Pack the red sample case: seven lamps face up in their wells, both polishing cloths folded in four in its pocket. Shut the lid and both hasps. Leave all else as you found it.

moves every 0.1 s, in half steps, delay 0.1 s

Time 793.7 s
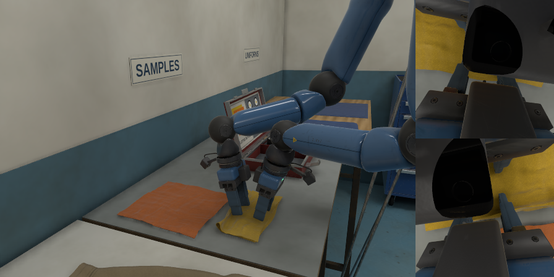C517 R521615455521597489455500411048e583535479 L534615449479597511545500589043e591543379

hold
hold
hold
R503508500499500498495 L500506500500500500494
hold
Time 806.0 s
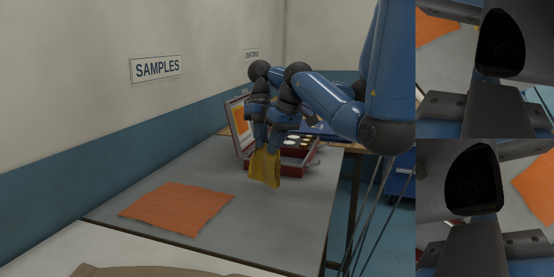C517 R544581496497596471411485458003e622542493 L549581483476596515589515542005e581543399

B497497465
B499498482
hold
hold
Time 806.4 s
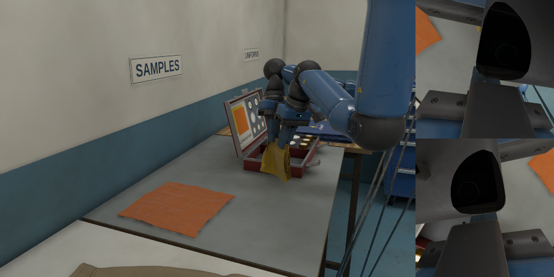C517 R551581503495596472407485466003e628542494 L556581490478596518593515534005e580543403

hold
hold
hold
hold
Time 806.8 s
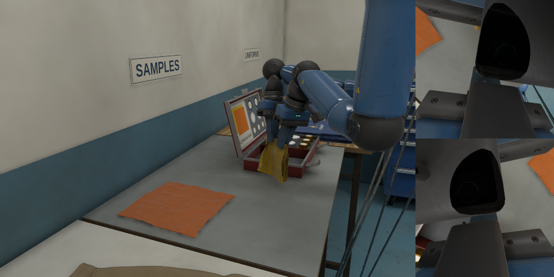C517 R551581503495596472407485466003e628542494 L555581490478596518593515535005e580543403

hold
hold
hold
hold
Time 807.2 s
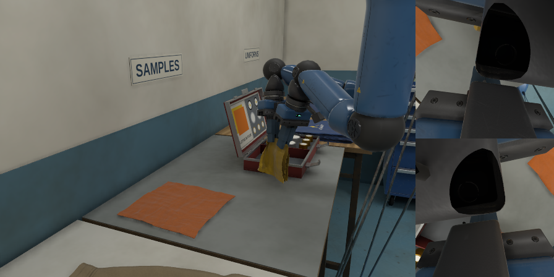C517 R551581503495596472407485466003e628542494 L555581490478596518593515535005e580543403

hold
hold
hold
hold
R500494507500504500500 L500494507500502500500
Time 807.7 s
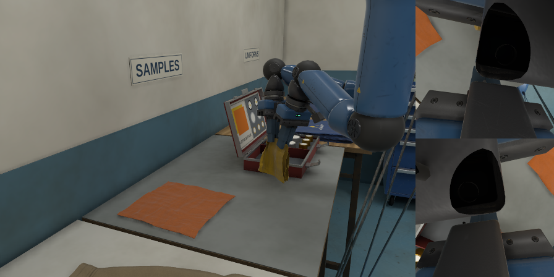C517 R551581503495596472407485466003e628542494 L555581490478596518593515534005e580543403

R503488515500506500500 L502488513498506501500
R505482528500510503500 L502482523500512503500
R506478540500516503500 L500480532500516503500
R508480546500520503500 L499480540500520503500
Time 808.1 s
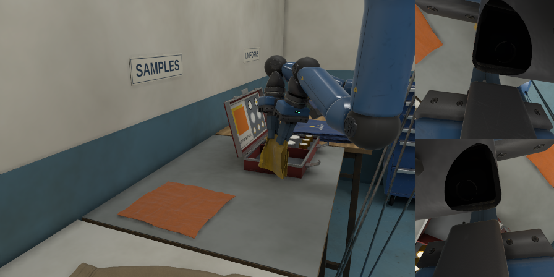C517 R552577508491596472405484474003e628542495 L556577495478596519595517527005e579543407

R508486549501522502500 L499484543498522501500
R506490550501524502500 L497492544500524500500
R505494548501524502500 L492494545500524500500
R504496547502524499500 L491496543500524500500
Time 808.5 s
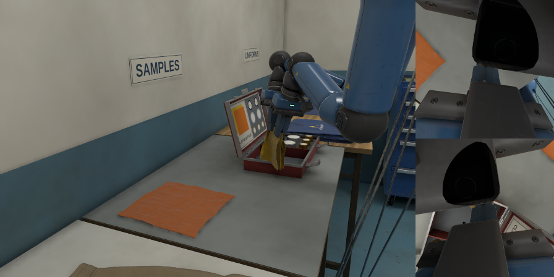C517 R554575519485595474402482491003e629542496 L555575505481596522598517510005e578542416

R502496548502526499500 L492498545500524500500
R502498548500526500500 L489498547500524500500
R500498549501524502500 L488498548500526500500
R500498549502524499500 L488498548500524500500
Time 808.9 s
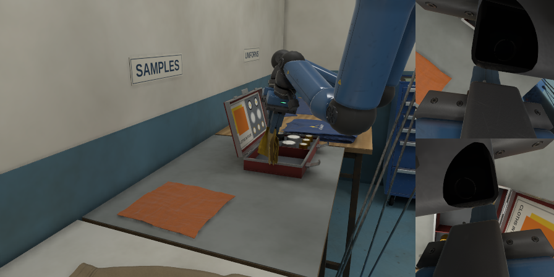C517 R554574530481595477402482509003e628541499 L553574515486596526598517490005e576540425

R500500552502524499500 L487500551500524500500
R498502553500524500500 L485502552500524500500
R497502551499524498500 L485504552500522497500
R496504550500522497500 L485504552500522497500
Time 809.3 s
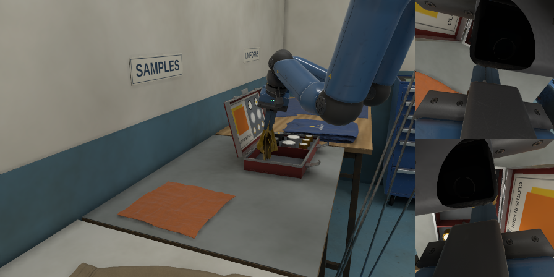C517 R554575541478596481405483527003e626540503 L550575527491596528595517473005e572536435

R496506550500520497500 L484506550499520498500
R494510546500518497500 L483512549498518497500
R491516543499516496500 L484516546499516496500
R490524534499512496500 L484524533499512496500
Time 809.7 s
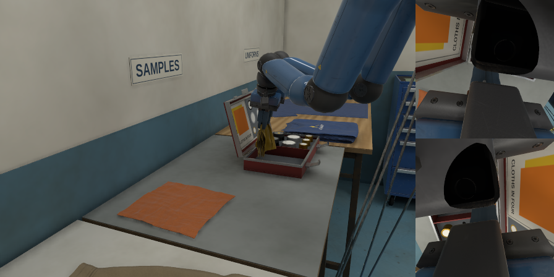C517 R552577551478596483409486540003e622539507 L547577538497596527590514460005e568530445

R492528523499508498500 L486530522499508498500
R495524511 L491526511
R499514506502502499500 L496516505
R500506503502502499500 L500508500499500498500
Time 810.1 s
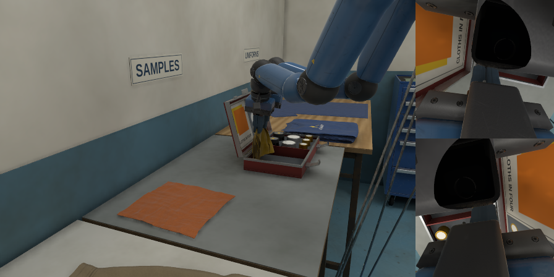C517 R551583555478596484411487544003e621538509 L545583542499596527589513456005e567528449

R500500500
hold
hold
hold
hold
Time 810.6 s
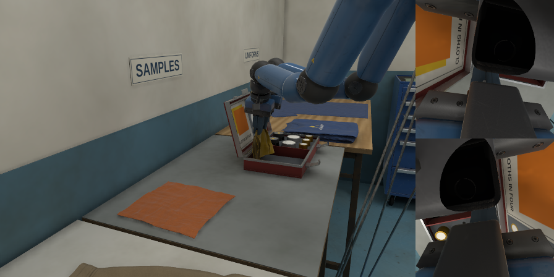C517 R551583555478596484411487544003e621538509 L545583542500596526589512456005e566527449

hold
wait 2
R500504500 L499506498
R502512499 L502512499
R504520499 L503520498
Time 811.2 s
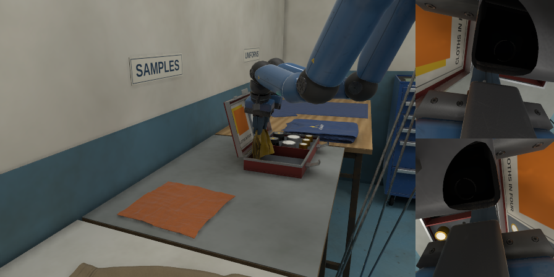C517 R551584555479596484411487544003e621538509 L545584542500596527589512456005e566528449

R508526497 L507524495503500500500
R514526492 L514528492
R520524491500500503500 L519528489502500503500
R522522489501500504500 L521524488502500506500
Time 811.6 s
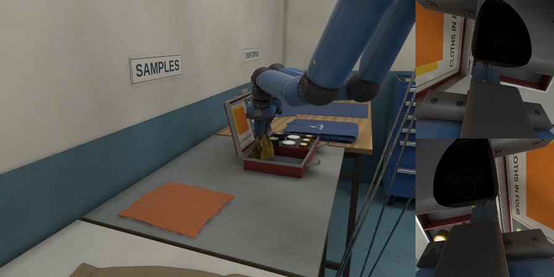C517 R553589554478596484411487544003e624539507 L547590541500596528589513456005e568529446

R522522489503500505500 L521522488
R522522489503500505500 L522522487502500503500
R524524488501500504500 L522522489503500505500
R524522488501500504500 L522524489502500506500
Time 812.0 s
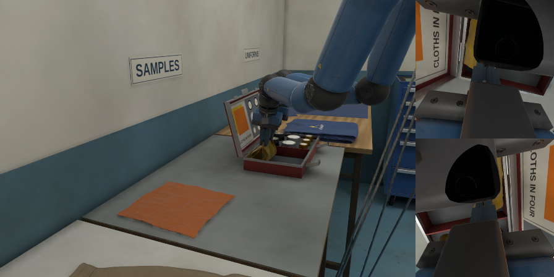C517 R558595551475596485411483543003e629541502 L552595538496595530589517457005e571532442

R523522491503500505500 L522522489502500506500
R525522490503500505500 L524522488
R524522488503502505500 L524522488502500503500
R524520488503502505500 L524522488502500506500
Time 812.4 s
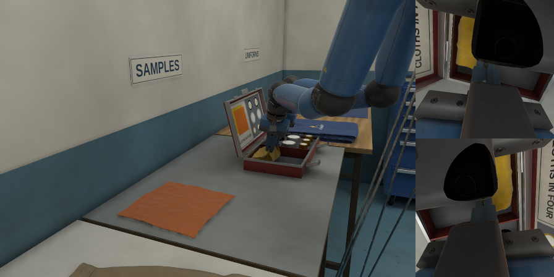C517 R563600549471595487412479543003e635542497 L557600536493595531588521457005e574534439

R524520488501500504500 L524522488502500506500
R524520488501500504500 L524522488503500505500
R525522490501500504500 L524522488502500503500
R525522490503500505500 L524520488501500504500
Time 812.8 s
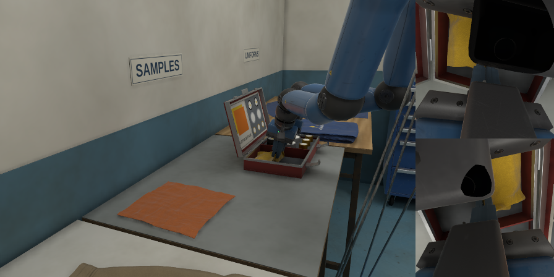C517 R568604546468594488413476543003e640543492 L562605533489594533587525458005e577536435

R522520489503500505500 L524520488502500506500
R522518489502500503500 L522520487
R520514491502500503500 L517516490502500503500
R513510494 L513510494
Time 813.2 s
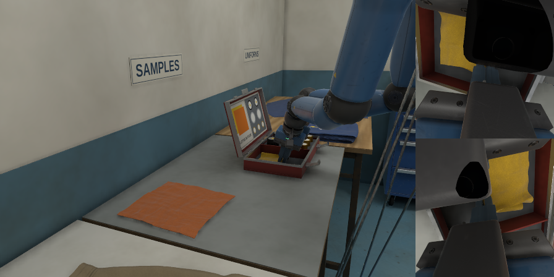C517 R573609544465593490414472542003e643543487 L567609531486593534586528458005e579537432

R508506497 L508506497
L503504498
hold
R500500500
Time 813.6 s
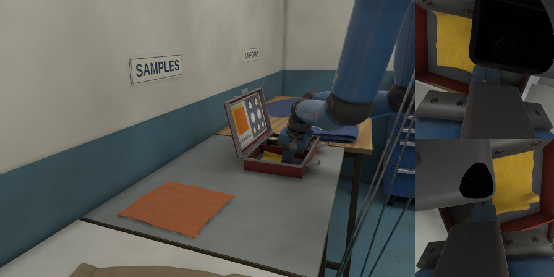C517 R575610543464593490414471542003e644543486 L568610530485593535586529458005e579537432

hold
R500500500498500501515 L500498500500500500513
hold
hold
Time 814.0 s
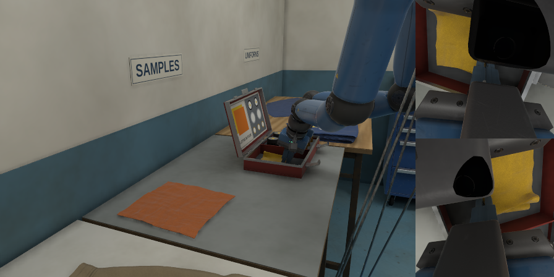C517 R575610543464593490414471542007e644543486 L568610530486593535586529458005e579537432

L500500500
hold
hold
R502498499
R503498498500500497500 L503498498499500498500
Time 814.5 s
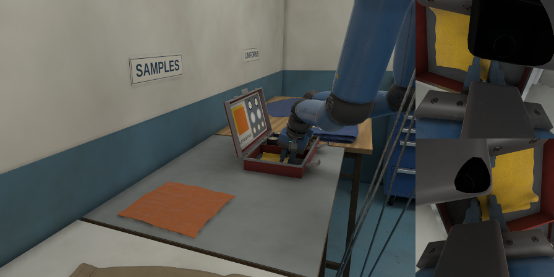C517 R575610543464593490414471542018e644543486 L568610530485593535586529458018e579537432

R506498498498500494504 L505498497497500495504
R509500496495500489500 L509498496495500489500
R513500494492500486500 L513498494492500486500
R516500491493500483500 L514498492493500483500
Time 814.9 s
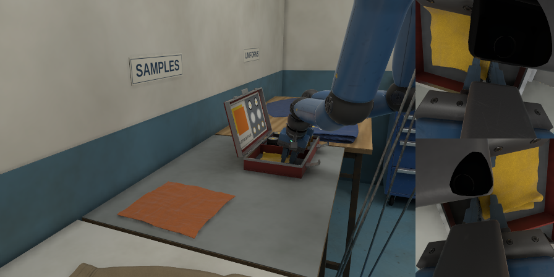C517 R577610542471595487412479543022e643543488 L570610529492595531588521457021e579537433

R516498491493500483500 L517498493493500483500
R517498493493500483500 L519498492491502484500
R517498493491500484500 L517496490491500484500
R512486496495500489500 L510484493494500487500
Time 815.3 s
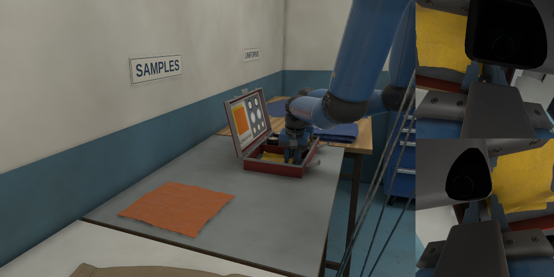C517 R581610540483597481411493544022e641543490 L574610527504597525589507456022e578536434

R506472501498500494503 L502472496497500492503
R502466503 L499468496
R502466503 L498468494500500500504
R501466502 L497466495
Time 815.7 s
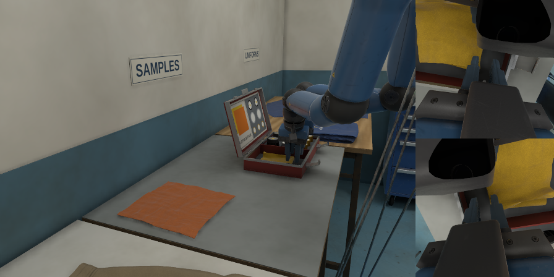C517 R581603541486597480410496544022e640543491 L574603526507597524590504456026e577537433

R500468503500500500505 L497466495498500501500
R498468504 L494468492
R498468504502500499500 L491468491497500500500
R497468502 L491468491
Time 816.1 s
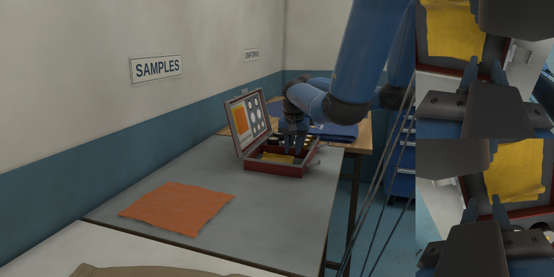C517 R581596541486597481410496544027e640543491 L573596524507597522590504456026e577537431

R496468501502500499500 L491468491498500501504
R496472501502500499500 L490474490497500502500
R497478500502500499503 L491478491
R498484501502500499500 L494484495498500501500
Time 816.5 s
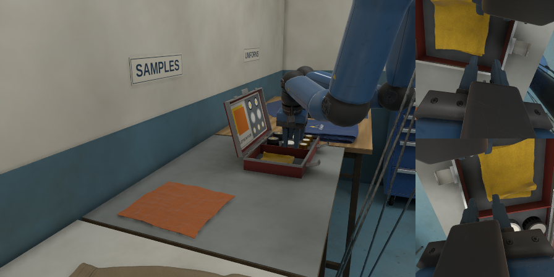C517 R580590542487598482410496544027e639543492 L571590522506598521590504456030e576538431

R498490501 L497490495
L499494498
hold
hold
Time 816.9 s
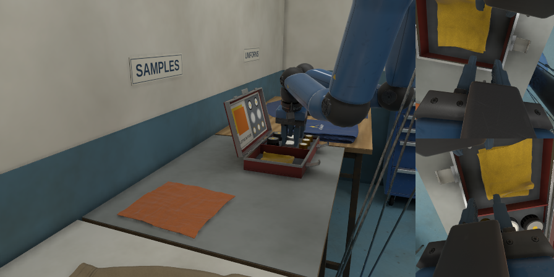C517 R580589542487598483410496544030e639543492 L570588522506598521590504456030e576538431

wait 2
R493500500502500499497 L493496493
R484500502503500500491 L486492483499500498505
R473502504503500500500 L475488471
R466504507506500501484 L466486463499500498508
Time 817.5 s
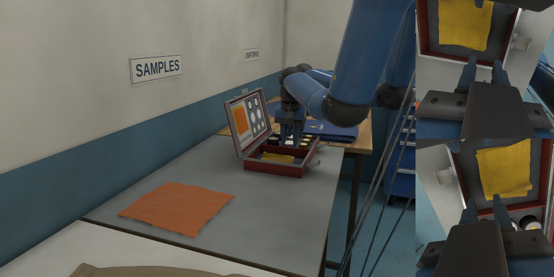C517 R578589542487598484410495544030e638543493 L568587520506598520590503456030e576538428

R463508507507500500500 L460486457
R461510508507500500496 L456484455499500498511
R461512508508500501500 L453488455
R464514508508500501500 L453490458
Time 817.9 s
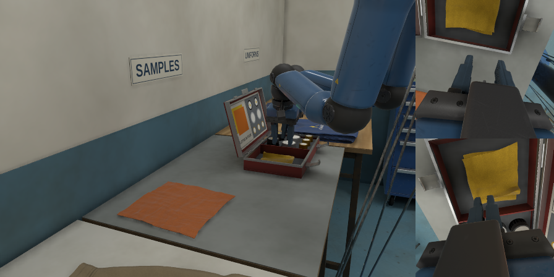C517 R569591544487599489410493544010e634542496 L558584510508598520590502456041e574540422

R464516508507502503500 L453492458
R461518508508502504497 L453494458499500498505
R463522509510500503500 L452494456
R465526510510500503500 L451494459
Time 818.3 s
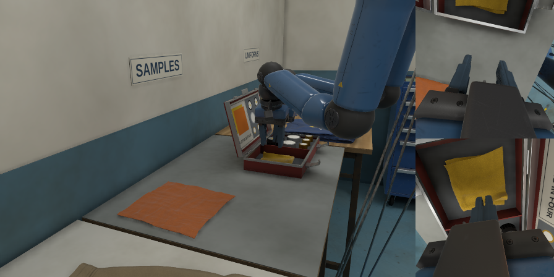C517 R561595546485599495411489544004e630542498 L548582501509598519590501456046e573541417

R471530508510502503500 L449496460497502500500
R476530507508502501500 L448496461497502500503
R483532507508500501500 L448496461
R490534507508500501500 L449496463
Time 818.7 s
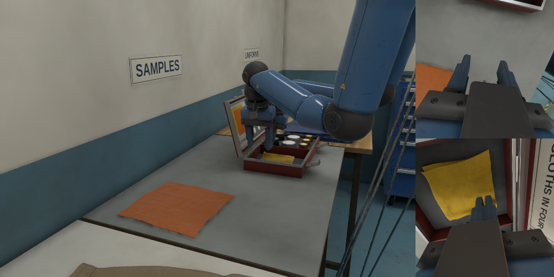C517 R555602548484599502411485544004e628541499 L536581492509598518589500455049e571541414

R496534505507502500500 L454496466
R497528502507502500500 L461498473500502500500
R498520501 L472500481
R500514500 L482500488
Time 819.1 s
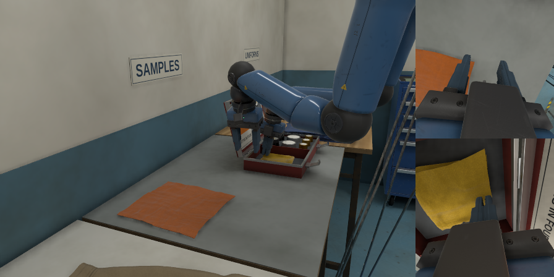C517 R554609549484599507412483544004e628541499 L527581485510598518589500454049e569541414

R501506502502500499500 L492500496
hold
L500498500
hold
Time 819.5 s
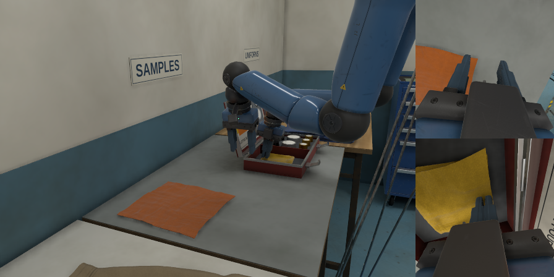C517 R554610549485599508412483543004e627541499 L525581484510598518589500454049e569541414

hold
hold
R502502503
R506504508
R508506514498500501500
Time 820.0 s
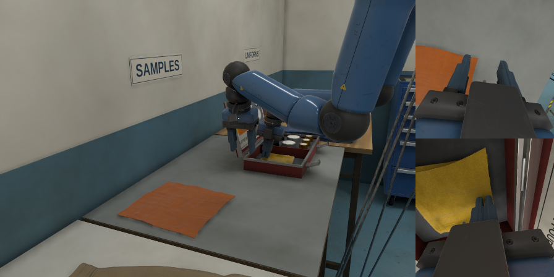C517 R554610550485599508412483543004e627541499 L525581484510598518589500454049e569541414

R509506520498500501504
R513504525
R514502527501500502505
R512500528
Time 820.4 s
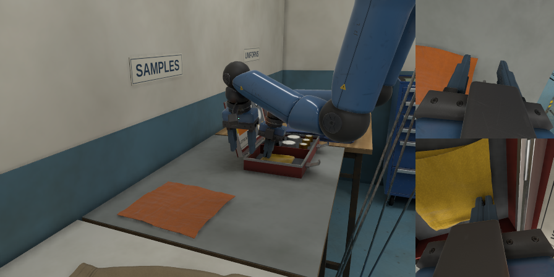C517 R557611554484598507412483544008e627541501 L525581484510598518589500454049e569541414

R511500526
R511492522499500498500
R510486515499500498504
R507478507500500497500
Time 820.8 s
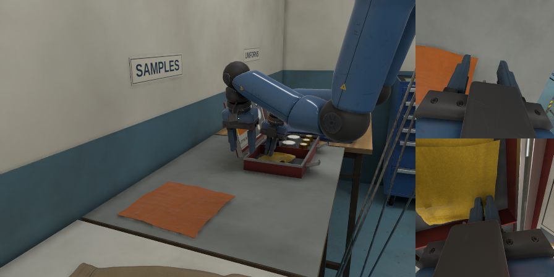C517 R559610560484598507412483543012e627541502 L525581484510598518589500454049e569541414

R506472498
R504468495499500498500
R504470495498500497503
R503470493498500497500
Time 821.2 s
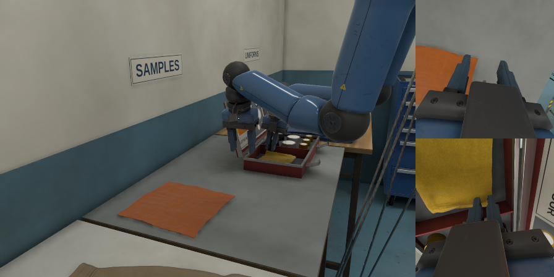C517 R560604560486599507411484544015e627541502 L525581484510598518589500454049e569541414

R501470492 L500500500
R502472489496500498500
R501472487496500498504
R500472486496500498500
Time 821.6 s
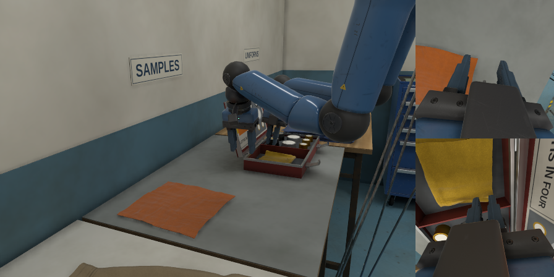C517 R561598557488599504411487544019e628541501 L525581484510598518589500454049e569541414

R501474484
R500478486497500500500
R498482487
R497486490497500500500
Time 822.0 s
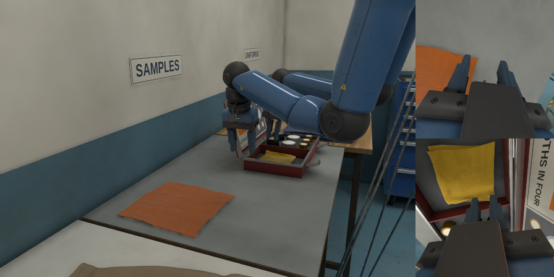C517 R561593554488599503411488544019e628541501 L525581484510598518589500454049e569541414

R500490493
hold
hold
hold
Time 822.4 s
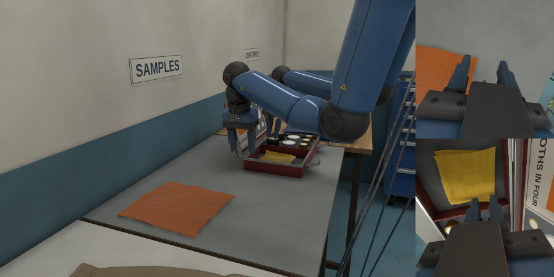C517 R560591553488599502411489544019e628541501 L525581484510598518589500454049e569541414

R495494486499498498504 L493500493
R491488470496498498511 L484500484500500500497
R482482451495500496500 L473502473
R475478434495500496514 L463502465502500499500
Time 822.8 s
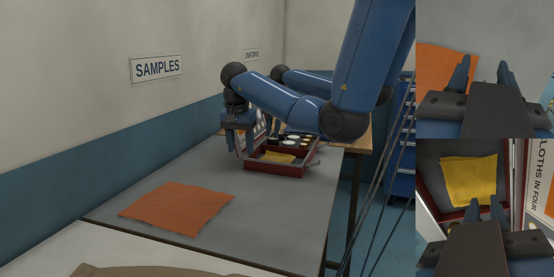C517 R558589547490600499411491544030e627541500 L521581481510598518589500454049e569541413

R467478423493498497500 L455502461
R462480419490500497500 L451502459
R456484421490500497500 L451502459501500502500
R450490423489500498504 L451502459503498500500
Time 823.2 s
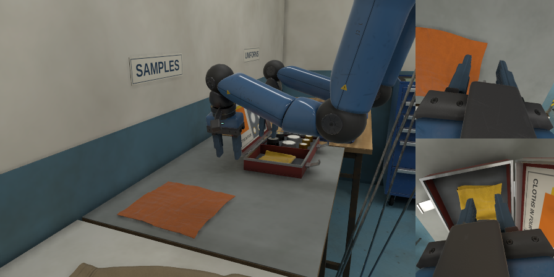C517 R550584530492600494410496544035e624541498 L511582472510598520589500454046e566541412

R447494422489502498500 L451502459
R447494422490502500500 L451502459500500500497
R446494423490500500500 L449500460500502500497
R445496426491502501503 L449500460500500500497
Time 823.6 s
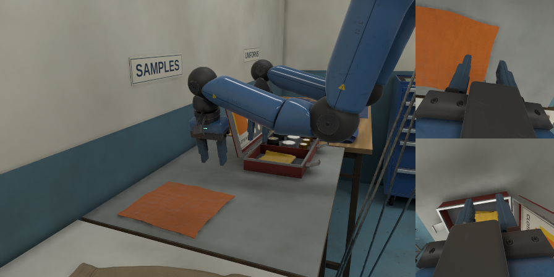C517 R538583513493599486411500545039e616539497 L500582463511597521589500454046e561540412

R440498430492502503500 L448502461500500500500
R436500435495500503500 L449502463
R429500442495500503500 L450502464
R424500448494502502500 L448502465500500500500
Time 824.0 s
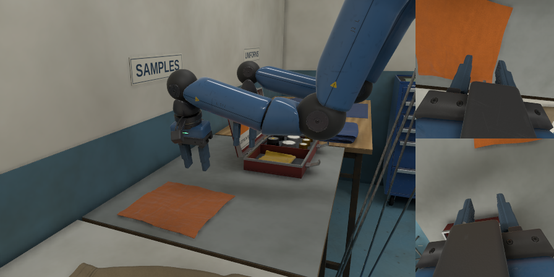C517 R523583498492598482411501546042e606535495 L488583455511597521589500454043e554538412

R420500454495502503500 L447502467
R417502459497500502503 L445504468501502502500
R415502467497500502500 L444504469
R414500475 L441502473500500500500
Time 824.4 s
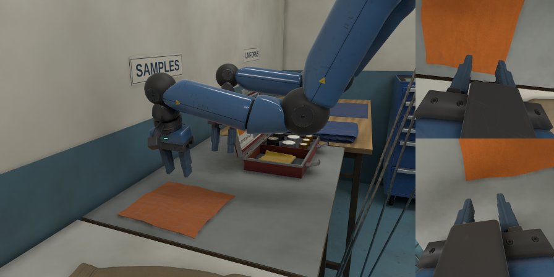C517 R505584489490597479411501546042e590526494 L476584448511597522588500453043e545535411

R422502487 L448502478
R432502494498500501500 L456502482
R452500498 L469502488
R470498499500500503500 L481500494
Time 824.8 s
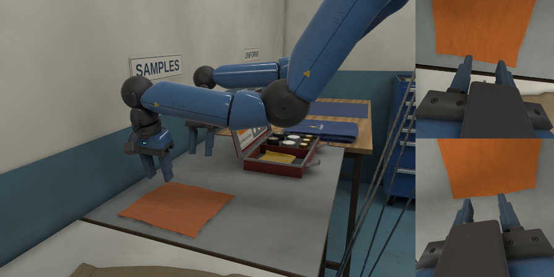C517 R490585487490597478411501546045e574512494 L466584444512597522588500453043e537531412

R488500501
hold
R501498502
hold
